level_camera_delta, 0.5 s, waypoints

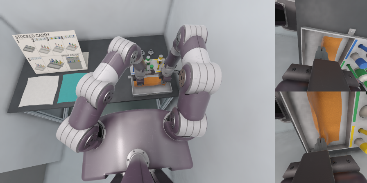R 190 792 431, 0 100 0, -10 0 99, 2. L 14 793 412, 0 100 -1, -9 1 100, 2. Base. Head -6 66. Camera 854, 0 91 41, 100 0 0

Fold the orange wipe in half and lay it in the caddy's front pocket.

R502521478500500500501 L502521478500500500501 B500500500
